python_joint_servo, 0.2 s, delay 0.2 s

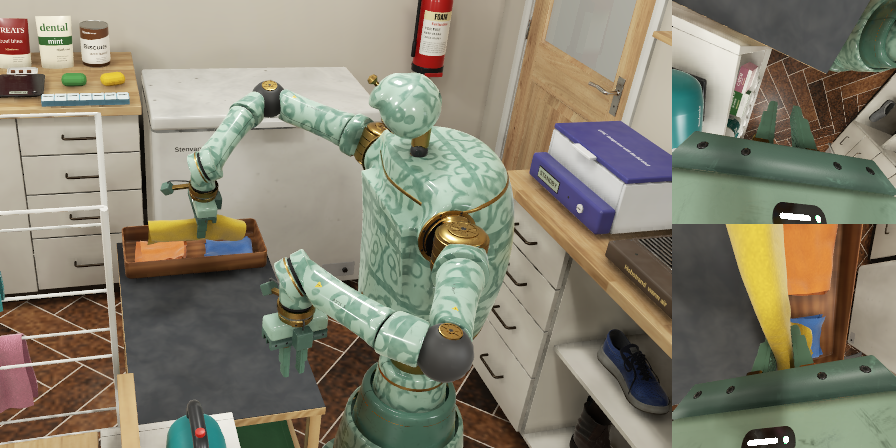R joints 113 45 -116 102 119 -102 82, 497 -294 129, 3 -26 -97, 9 -96 26, 20. L joints 97 67 -85 123 130 -115 14, 402 296 168, -1 0 -100, -99 -17 1, 20. Torso joints 319. Base. Camera 712 1371 1132, -28 -82 -50, -96 28 8
right.servo_j([1.977, 0.788, -2.028, 1.782, 2.079, -1.776, 1.423])
right.gripper.move(0.020)
left.servo_j([1.692, 1.170, -1.488, 2.141, 2.274, -2.001, 0.237])
left.gripper.move(0.020)
torso.move(0.319)
base.move(0.000, 0.000, 0.000)

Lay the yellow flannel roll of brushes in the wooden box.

right.servo_j([1.956, 0.816, -2.035, 1.770, 2.060, -1.757, 1.429])
right.gripper.move(0.016)
left.servo_j([1.692, 1.169, -1.488, 2.142, 2.274, -2.002, 0.238])
